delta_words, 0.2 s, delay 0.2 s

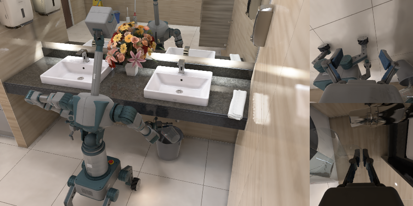R 141 1377 1704, 99 3 15, 4 -100 -7, 8. L -664 1401 1581, 0 100 0, 55 0 84, 96. Base. Camera 1842, 0 56 83, 100 0 0

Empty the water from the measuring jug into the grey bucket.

R left 15 up 8 away 23 tipnear 8 tipright 5 close 8 L right 0 B500500500
